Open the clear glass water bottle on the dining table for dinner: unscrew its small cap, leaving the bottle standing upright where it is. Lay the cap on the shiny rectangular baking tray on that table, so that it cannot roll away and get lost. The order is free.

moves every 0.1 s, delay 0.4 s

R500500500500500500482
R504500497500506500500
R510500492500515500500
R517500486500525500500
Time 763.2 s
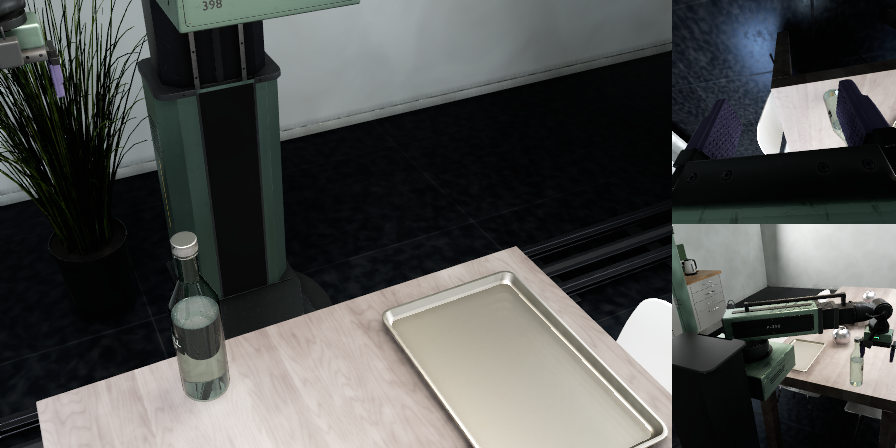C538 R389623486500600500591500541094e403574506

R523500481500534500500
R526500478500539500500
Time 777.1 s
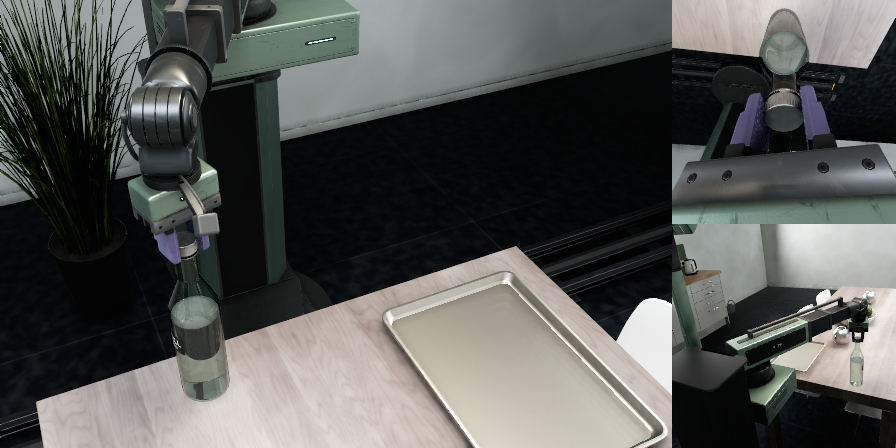C538 R453648431500600500425500434033e453600455

R501501498500468500500
R501501499500455500500
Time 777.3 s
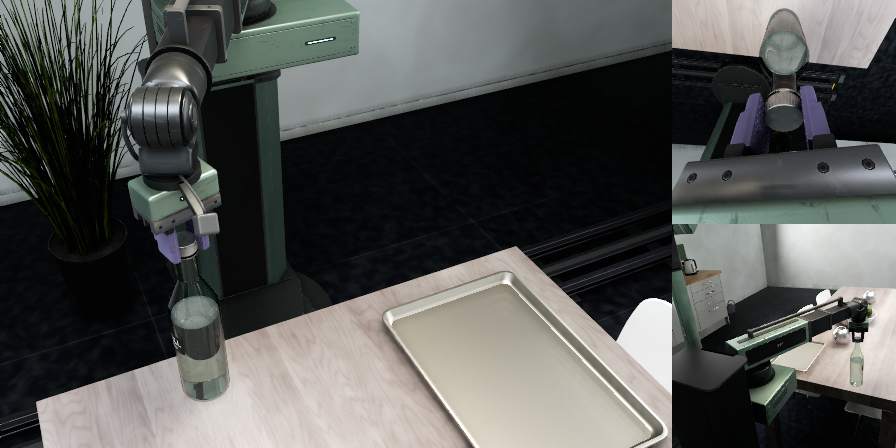C538 R453648431500600500425500434033e453600455

R500501499500449500500
R500501498500450500500
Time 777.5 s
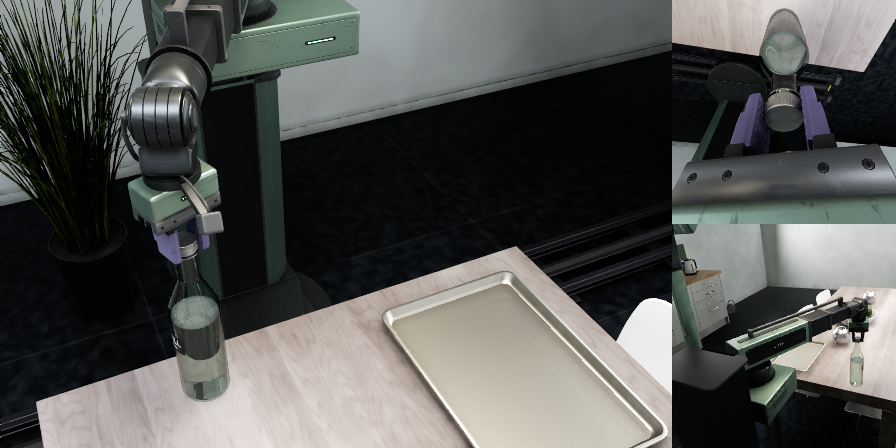C538 R453648431500600500431500428033e453600455

R501501498500459500500
R501501498500470500500
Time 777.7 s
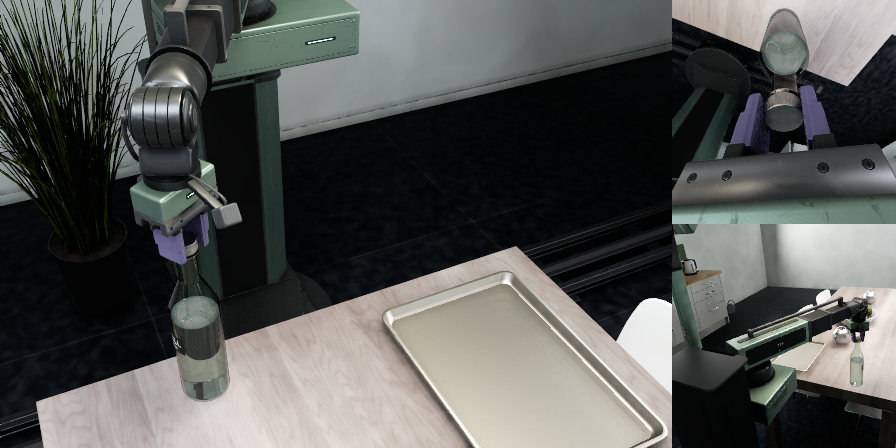C538 R453648431500600500453500411033e454600455

R501501498500484500500
R500501498500495500500
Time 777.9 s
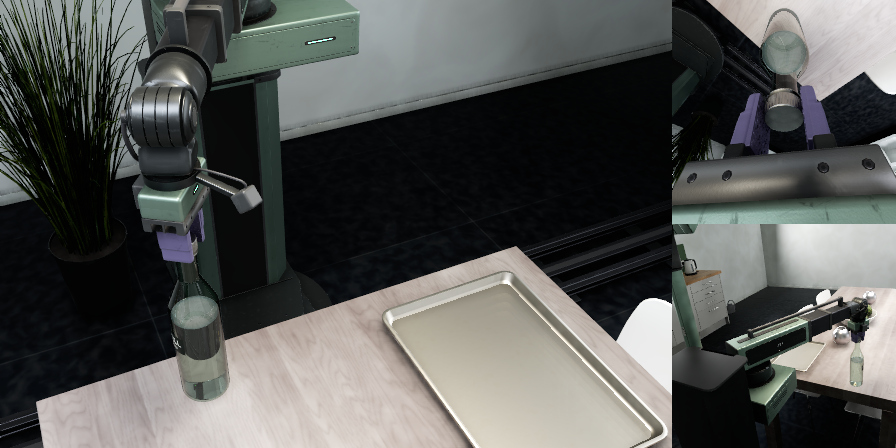C538 R453648431500600500491500400033e453600455

hold
hold
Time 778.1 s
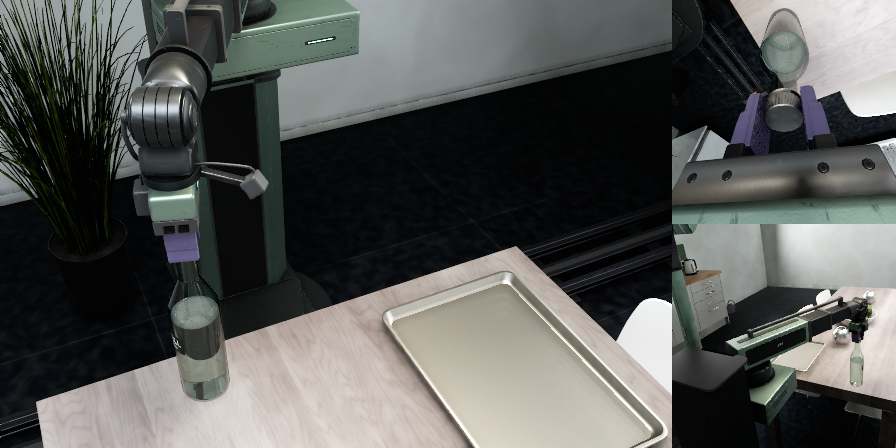C538 R453648431500600500518500402033e453600455

hold
R501500498
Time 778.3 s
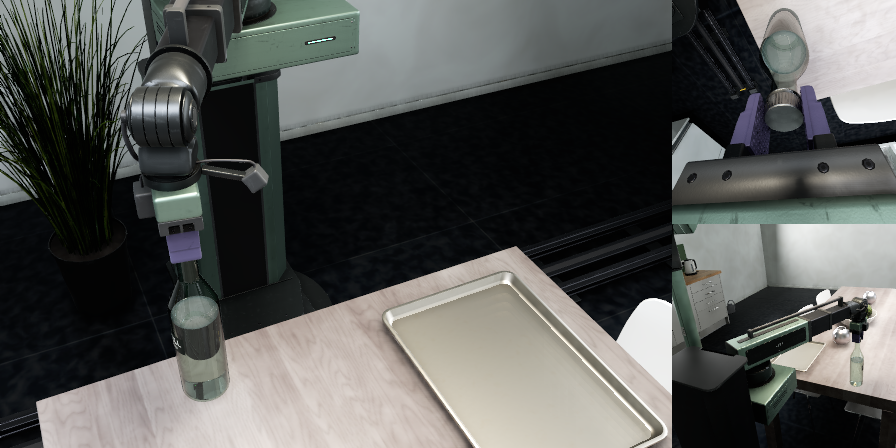C538 R453648431500600500526500404033e454600455

hold
hold
hold
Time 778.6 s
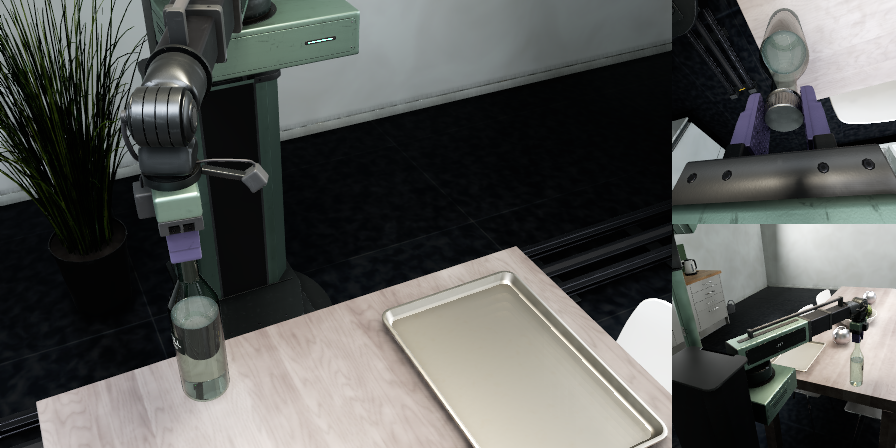C538 R453648431500600500527500404033e453600455

R500500500499492500500
R500500500499483500500
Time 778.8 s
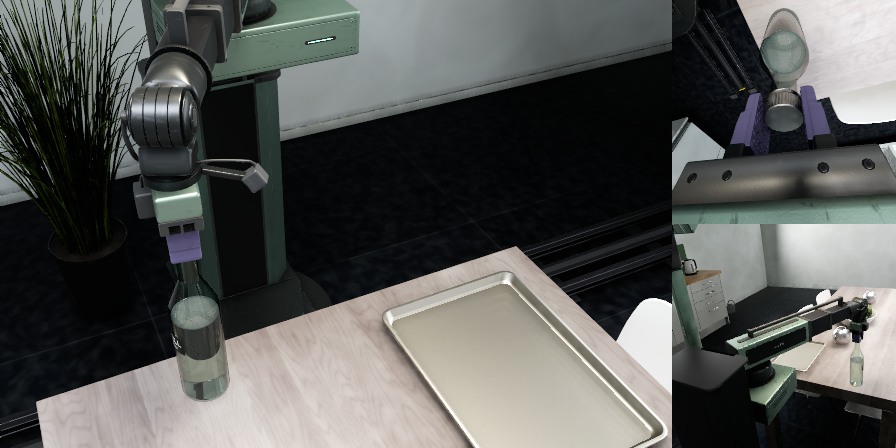C538 R453648431500600500527500404033e454600455

R500500499500470500500
R500500499500457500500
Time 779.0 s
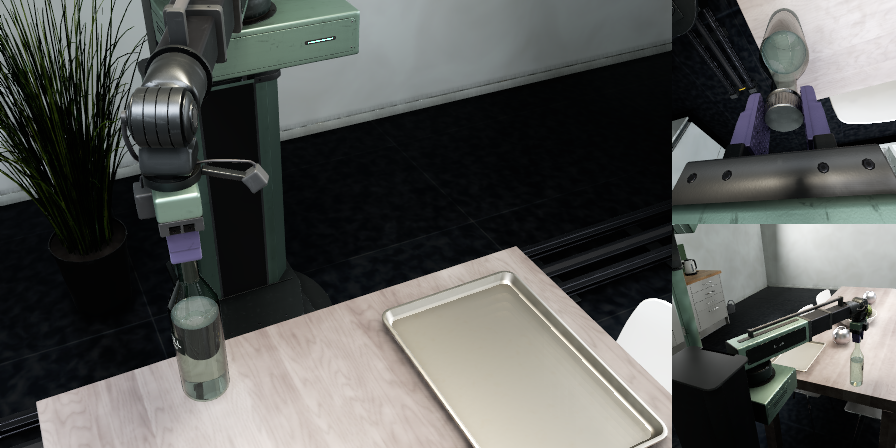C538 R453648430500600501527500404033e454599455

R501500500499451500500
R501500499499450500500
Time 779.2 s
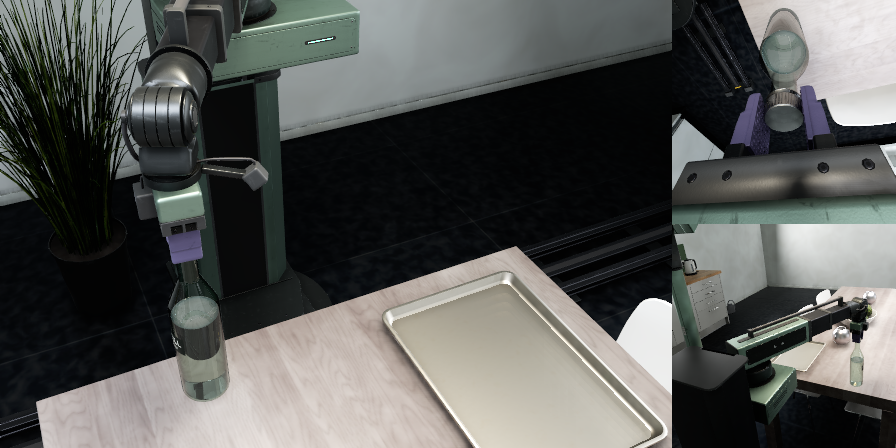C538 R453648431500600500531500405033e454599455

R500500499500450500500
R500501499500450499500
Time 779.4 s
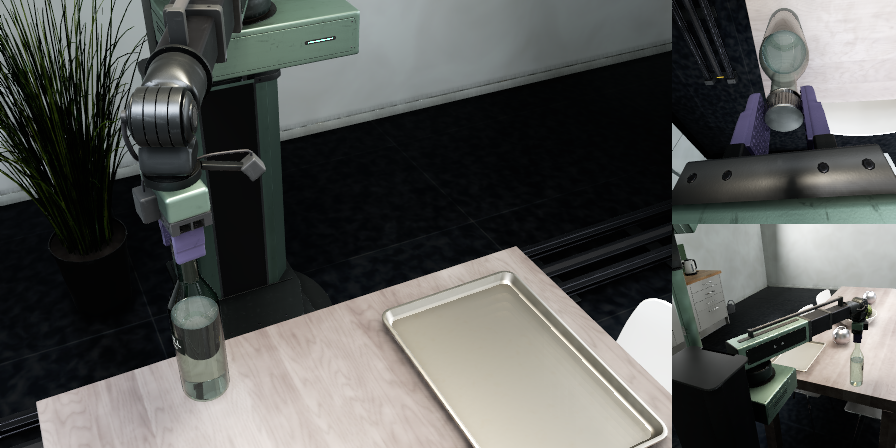C538 R453648431500600500558500419033e454599455

R500501499499450499500
R500501499499450500500
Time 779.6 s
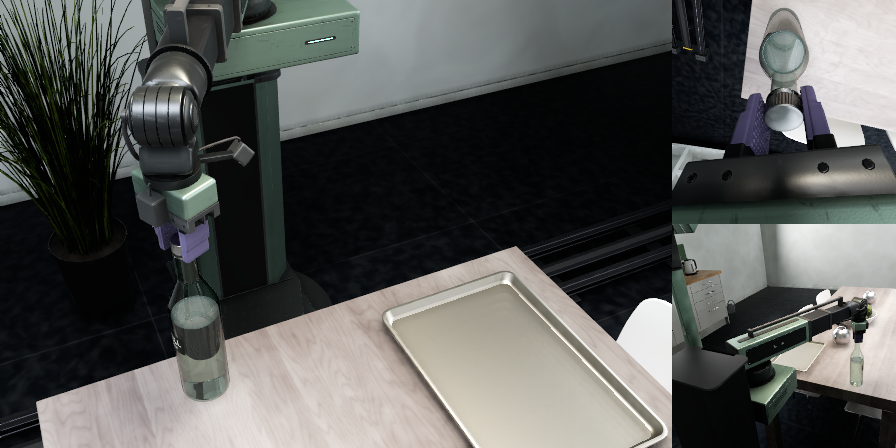C538 R453648431500600500584500446033e454599455

R501501499500450500500
R501501499500452499500
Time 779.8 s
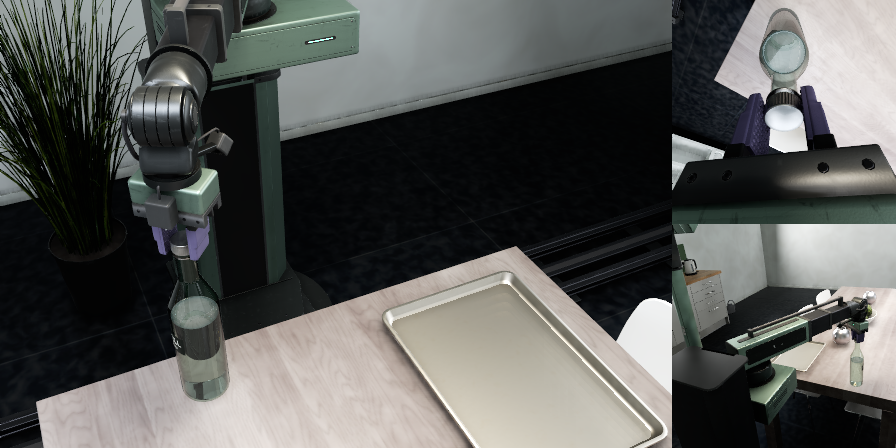C538 R453648431500600500598500481033e454599455

R500501499500460499500
R500501499500471500500
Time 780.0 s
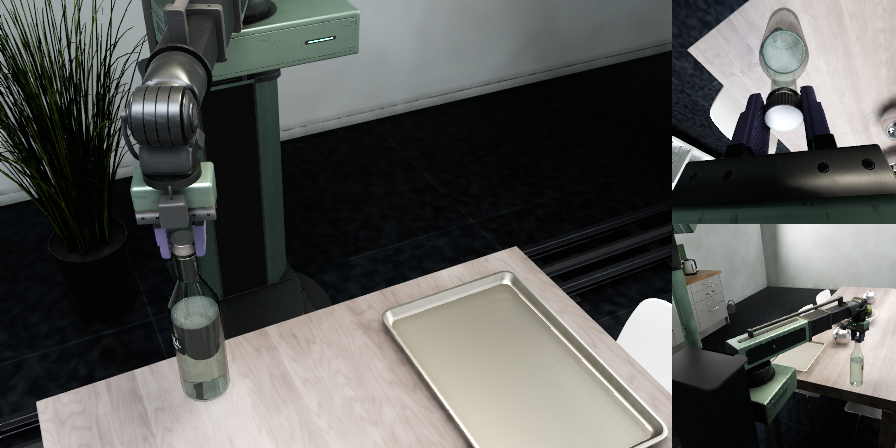C538 R453648431500600500598500519033e454599455

R500501499500485499500
R500501499500495499500
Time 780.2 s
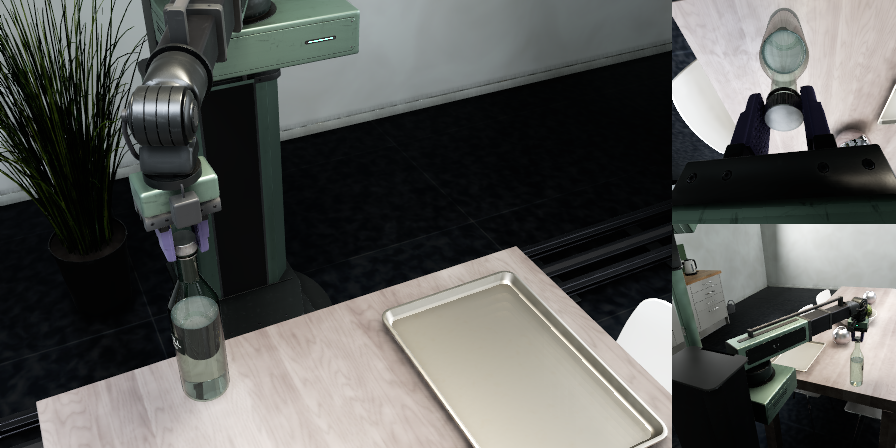C538 R453648431500600500589500545033e454599455

hold
hold
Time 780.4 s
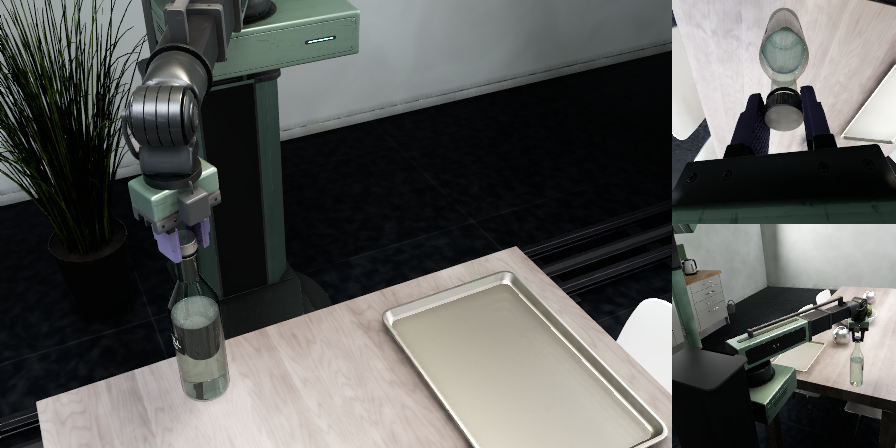C538 R453648431500600500567500574033e454599455

hold
hold
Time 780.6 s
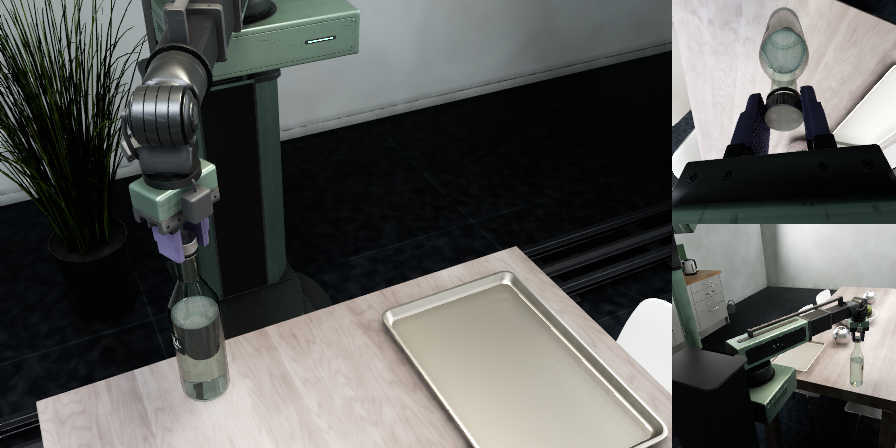C538 R453648431500600500561500579033e454599455

R500500499
hold
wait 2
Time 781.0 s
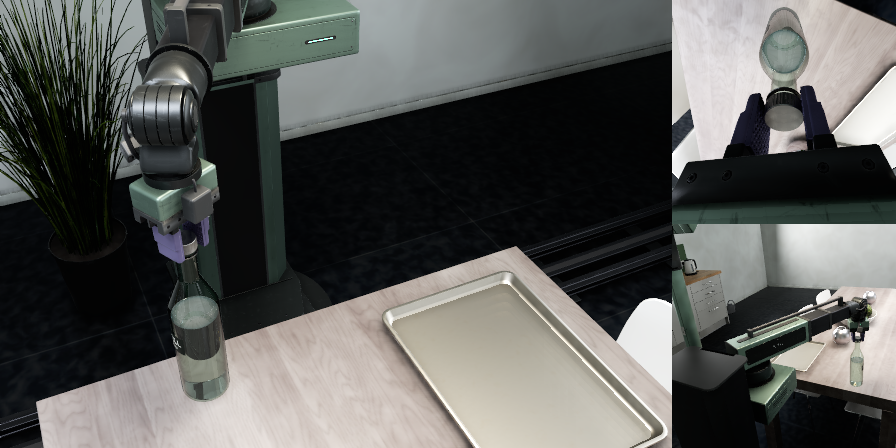C538 R453648431500600500561500579033e454599455

R500500499500494500500
R501500499500486500500
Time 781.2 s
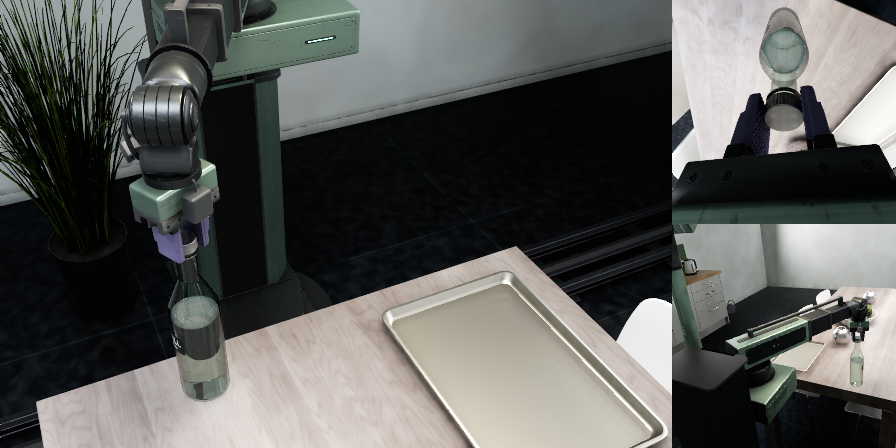C538 R453648431500600500561500579033e454599455

R501500500500474499500
R500500500500463499500
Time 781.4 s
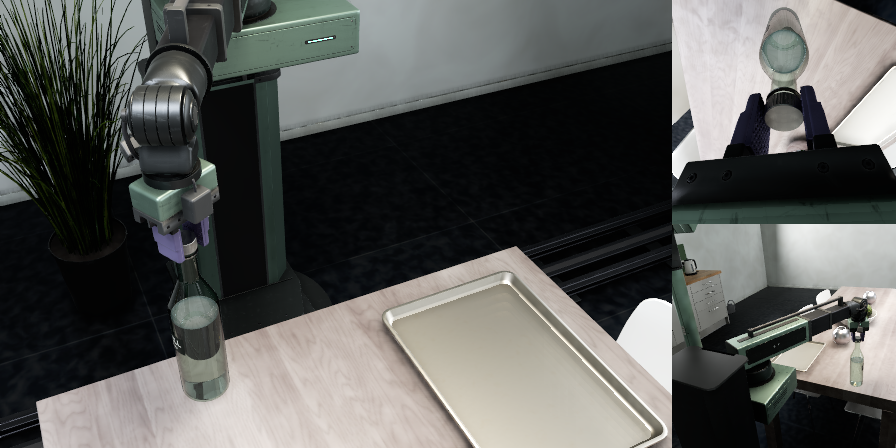C538 R453648431500600500561500579033e454599455

R500500499500458500500
R500500499500458500500
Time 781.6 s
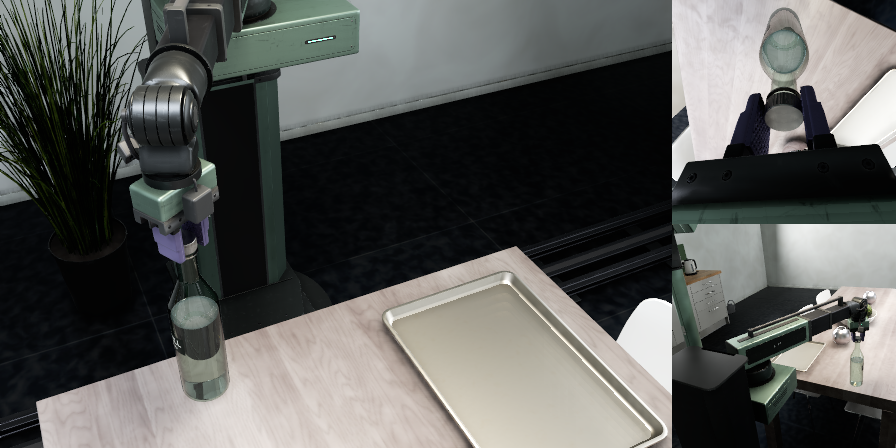C538 R453648431500600500555500583033e454599455

R500501499500458499500
R500501499500459499500
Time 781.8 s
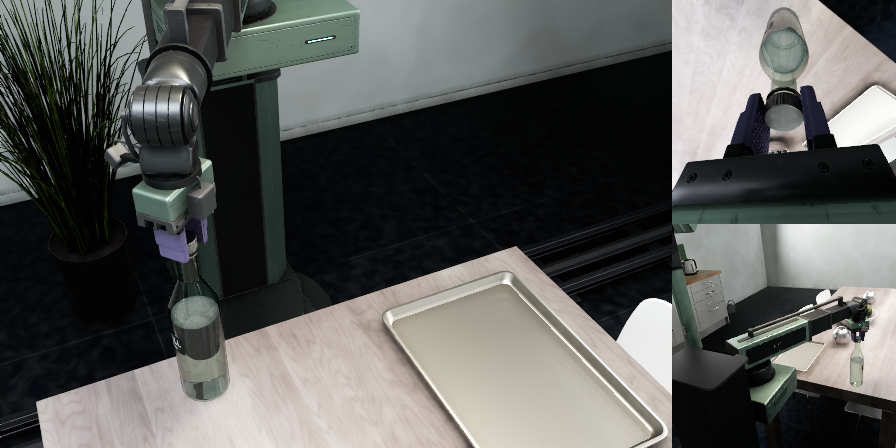C538 R453648431500600500535500594033e454599455

R500501499500466500500
R501501499500475500500
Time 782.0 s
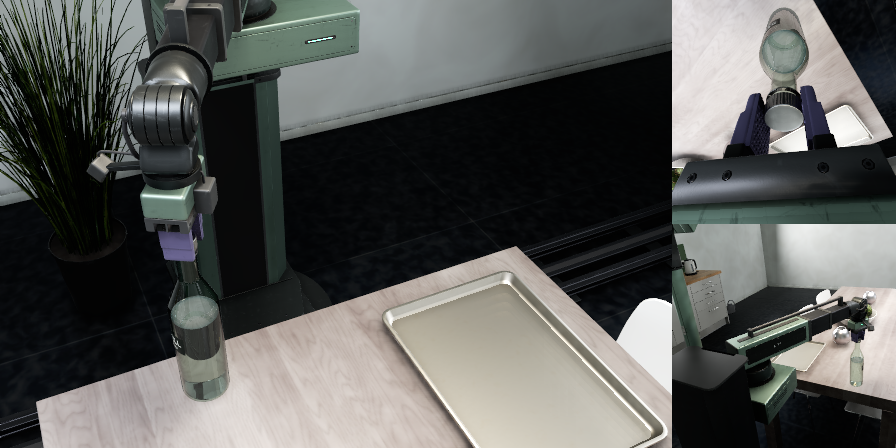C538 R453648431500600500503500600033e454599455

R501501499500487500500
hold
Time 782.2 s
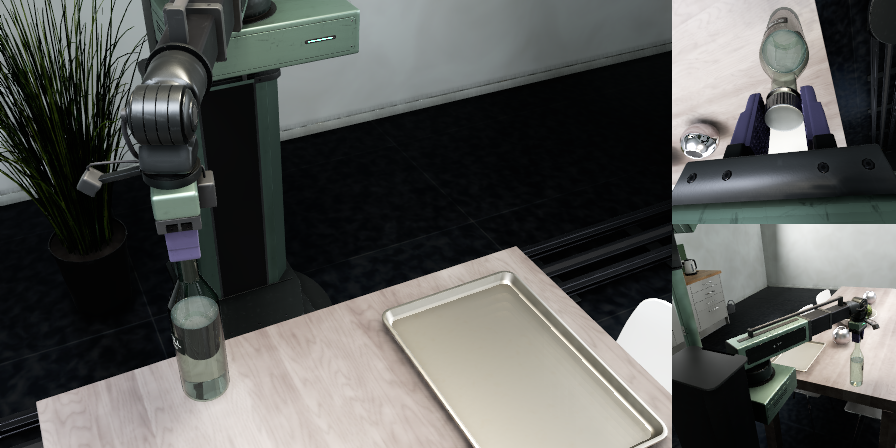C538 R453648431500600500472500596033e454599455

hold
R500500499
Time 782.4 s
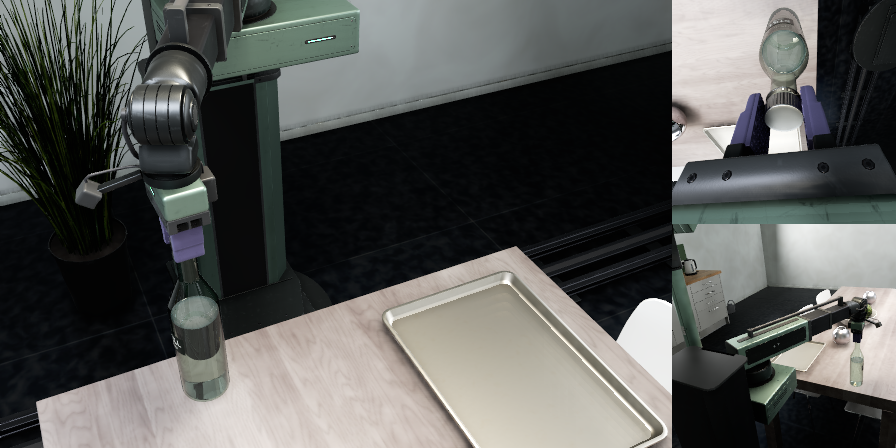C538 R453648431500600500451500587033e454599455

R500496499e499494500
R500488499e499487500
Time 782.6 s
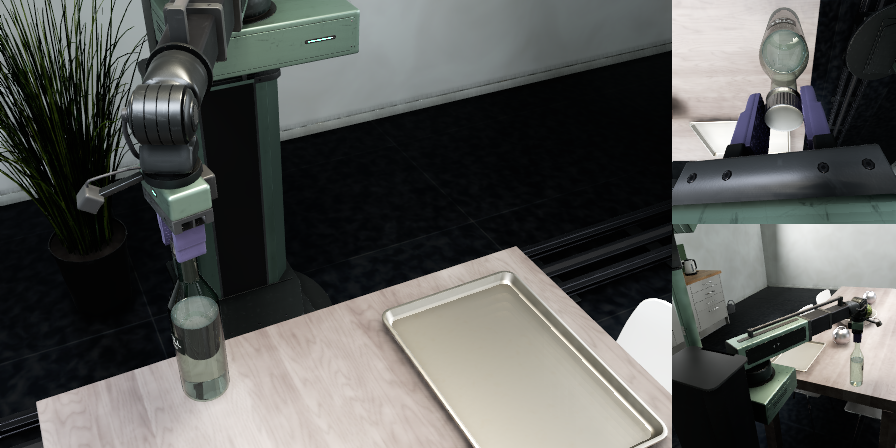C538 R453648431500600500445500584033e454599455

R500480500e500481500
R500479500e500479500
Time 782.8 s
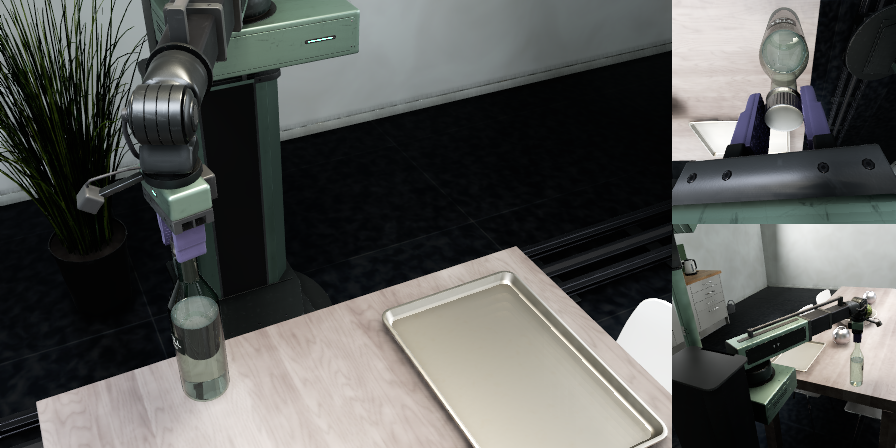C538 R453648431500600500445500583033e454599455

R500484500e500484500
hold
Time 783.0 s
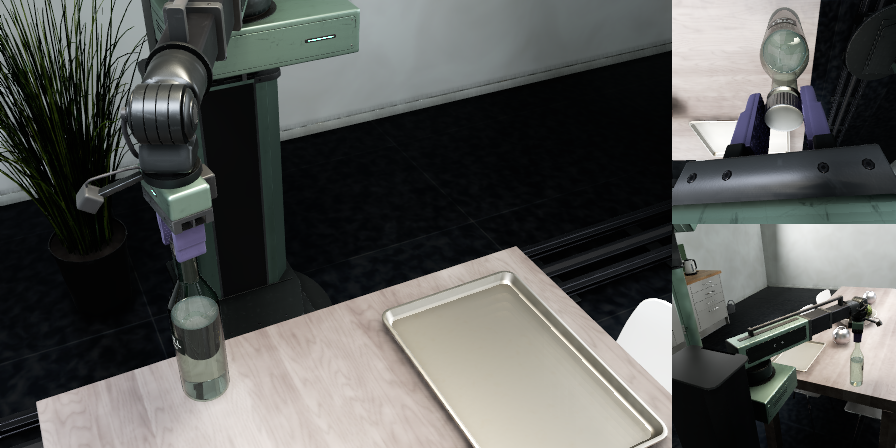C538 R453647430500600500445500583033e454598456

hold
hold
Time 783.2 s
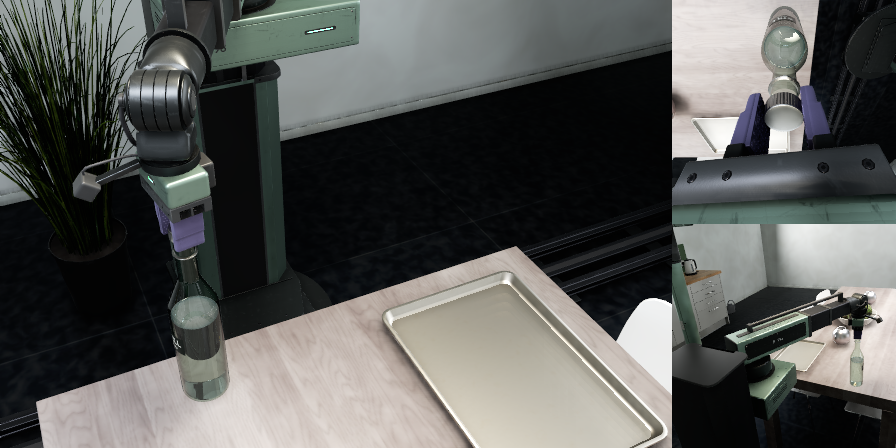C538 R453643430500600500445500583033e454594455

R515500501
R531499502
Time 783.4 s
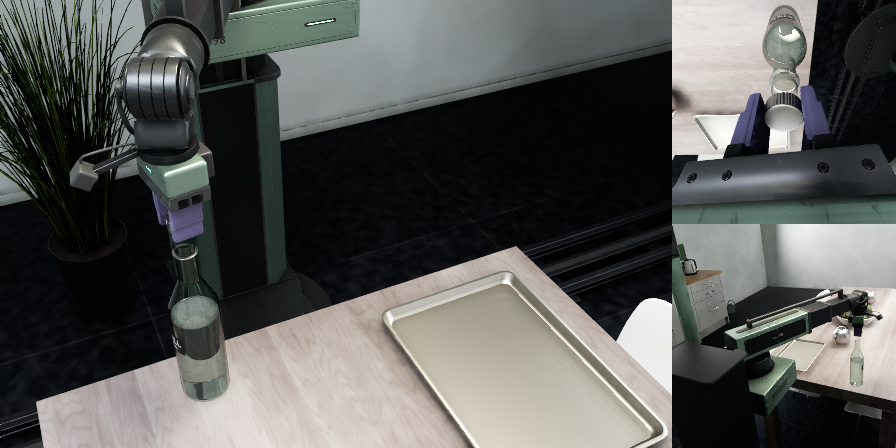C538 R453639430500600500445500583033e454590455

R545499503
R554500504500499499500
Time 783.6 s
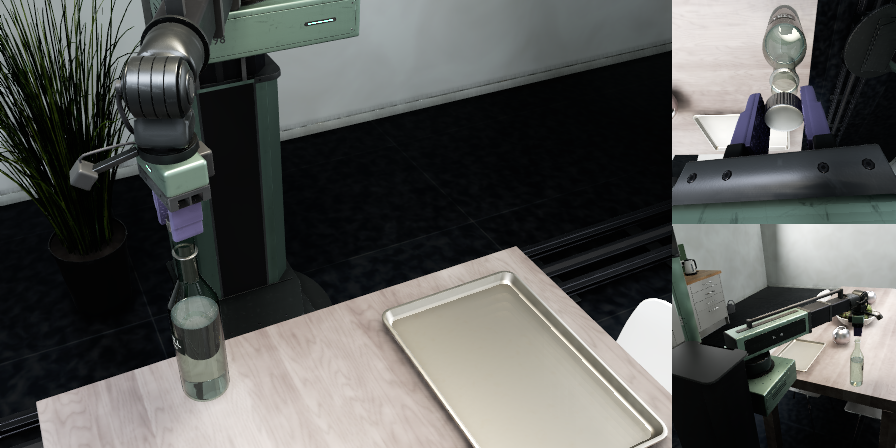C538 R453639430500600500445500583033e454590456

R559500504
R560500504
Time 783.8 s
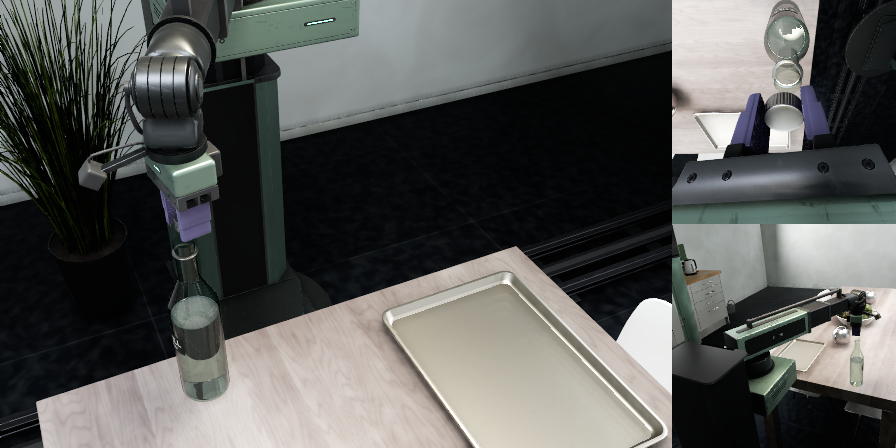C538 R458639431500600500445500583033e456590456

R560500504
R559500504
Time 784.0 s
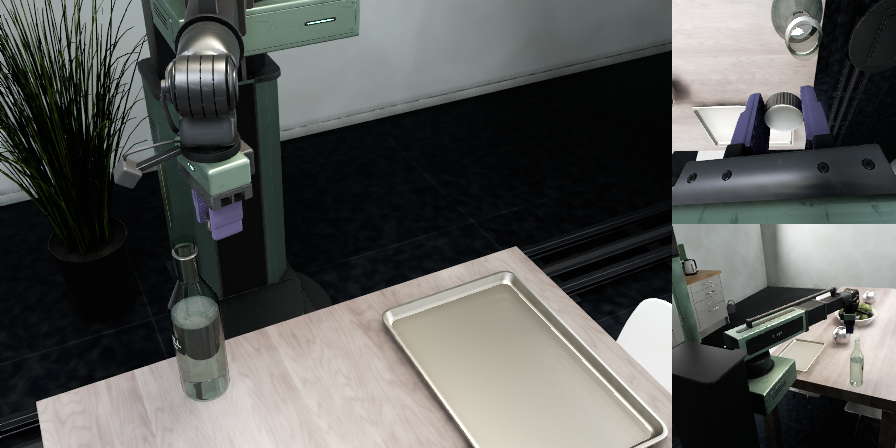C538 R468639431500600500445500583033e464590456

R560500504
R560500504
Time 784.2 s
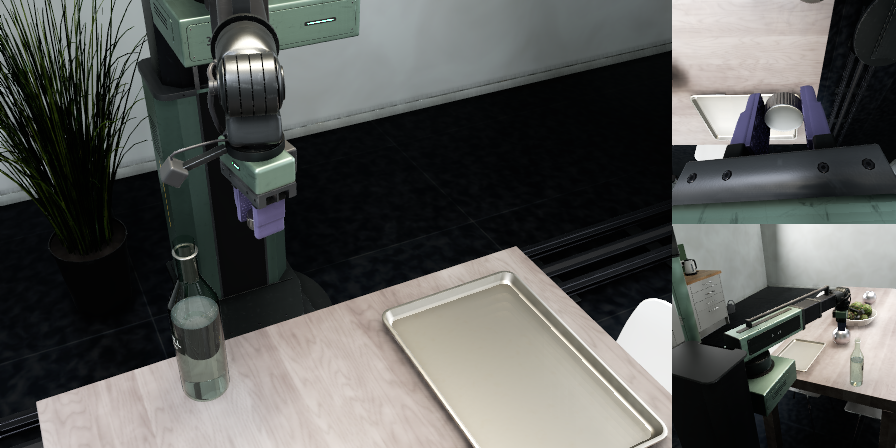C538 R482639432500600500444500583033e475590456

R559500504
R560500503
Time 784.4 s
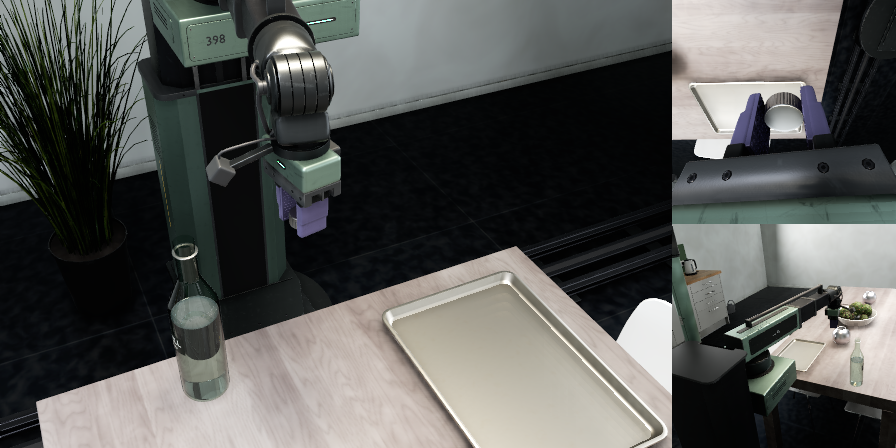C538 R495639432500600500444500583033e486590457

R560500503
R560500504
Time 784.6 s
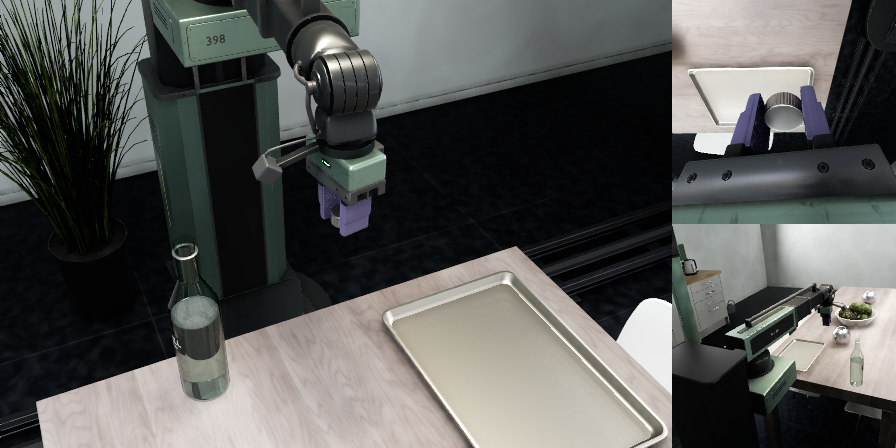C538 R508639433500600500444500583033e497590457

R560500504
R559500504
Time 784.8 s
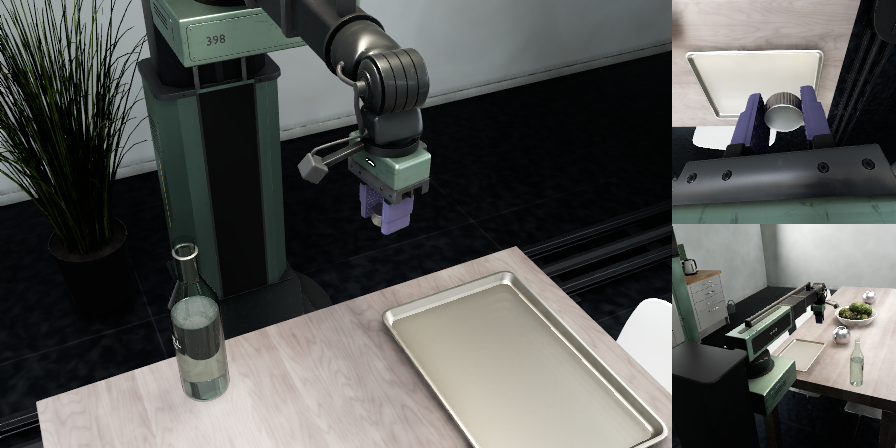C538 R521639434500600500444500583033e508590457

R555500503
R550500503
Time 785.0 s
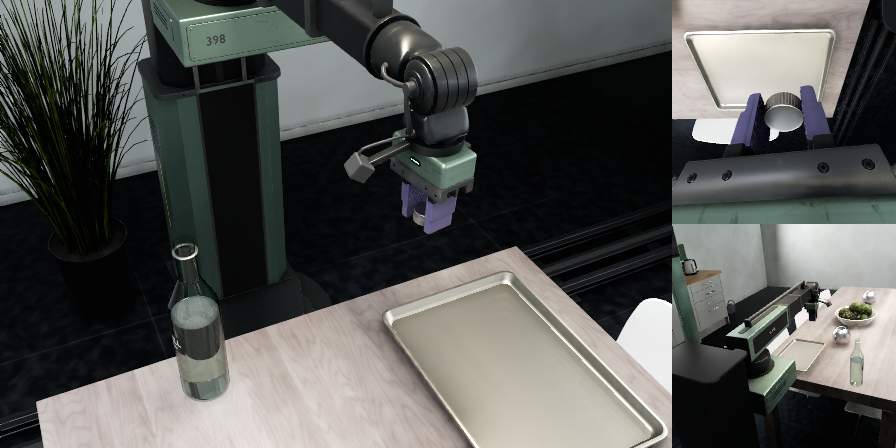C538 R535639434500600500444500583033e520590456

R540500502
R529500502
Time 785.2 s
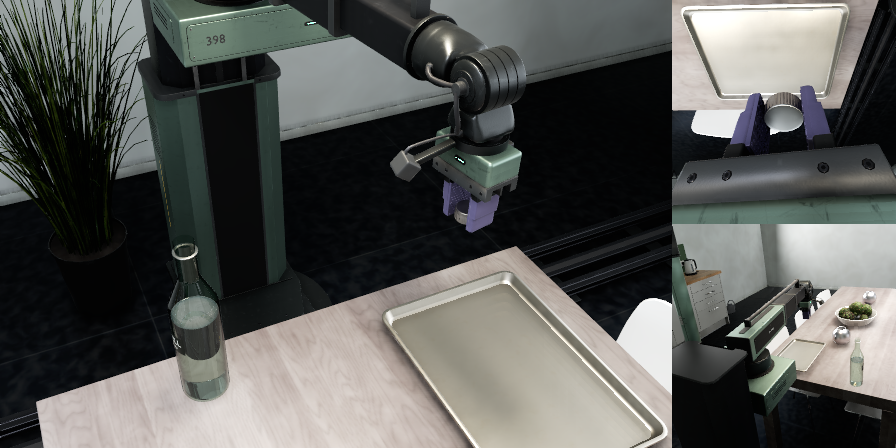C538 R548639435500600500444500583033e532590456

R515500501
R504500500
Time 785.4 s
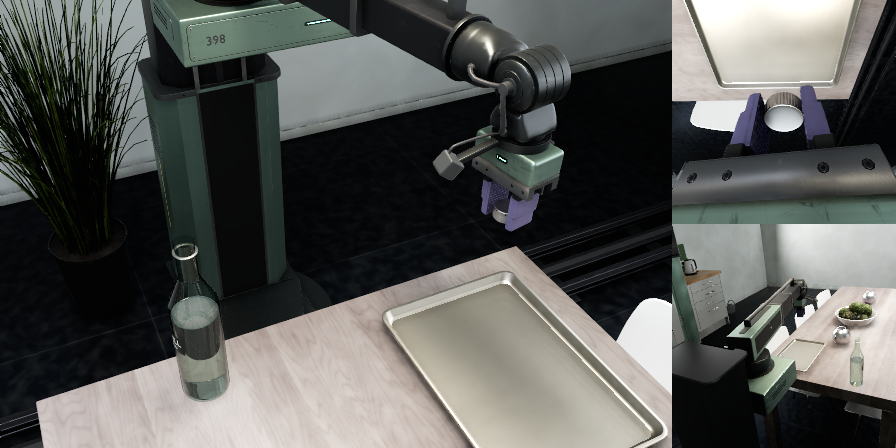C538 R560639435500600500444500583033e543590456

hold
hold
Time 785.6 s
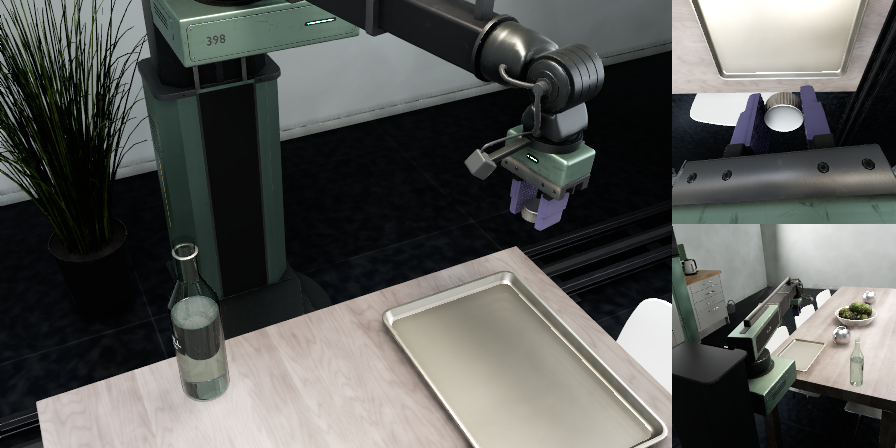C538 R568639436500600500444500583033e552590455

hold
hold
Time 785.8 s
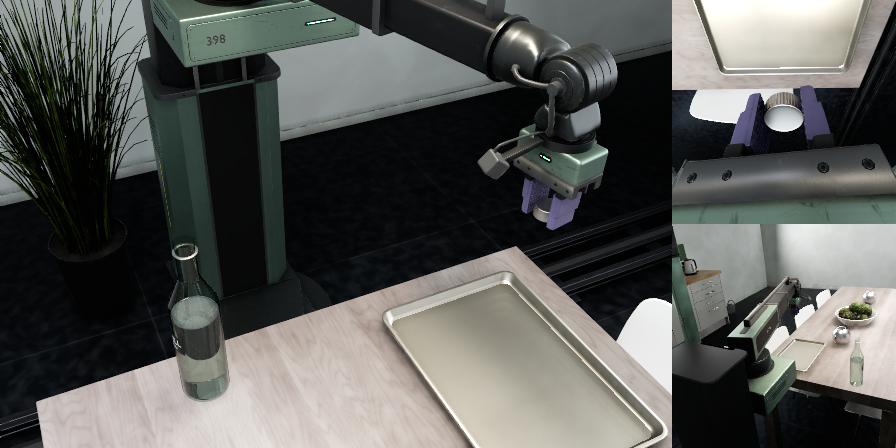C538 R571639436500600500444500583033e555590455

R500502500
R500506500e500506499
R500511500e500511499
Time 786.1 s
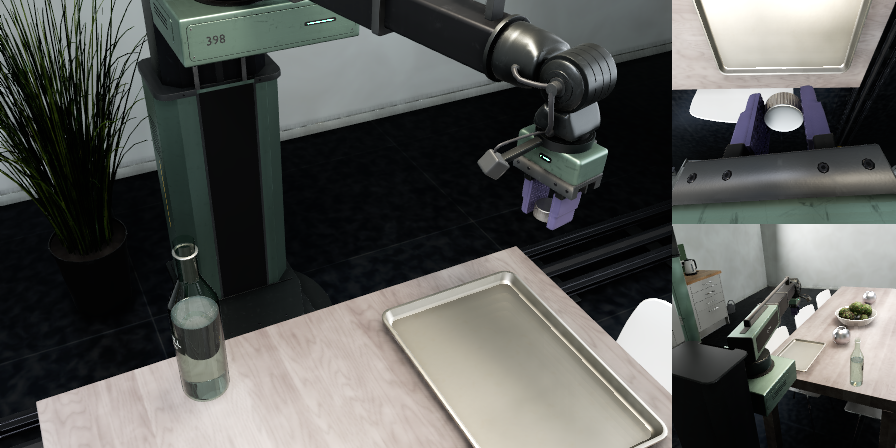C538 R571639436501600500444500583033e555590455

R500514500e500514499
R500518500e500517499
R500522500e501520499
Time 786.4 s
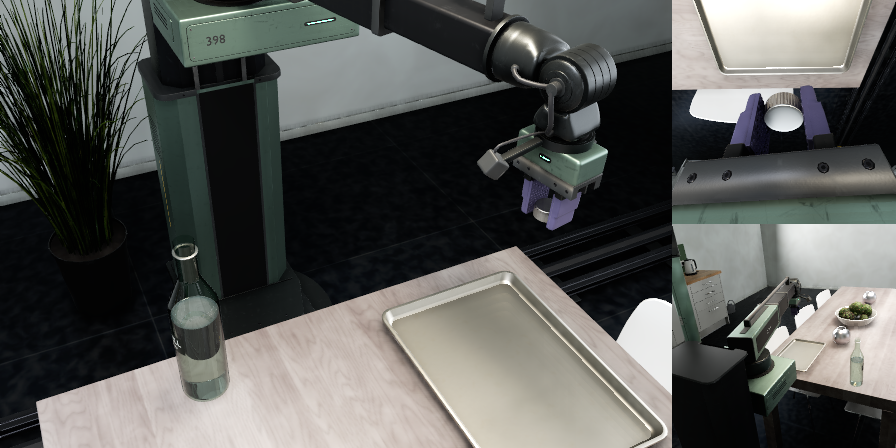C538 R571639436501600500444500583033e555590455

R500525500e501522499
R500528500e501522499
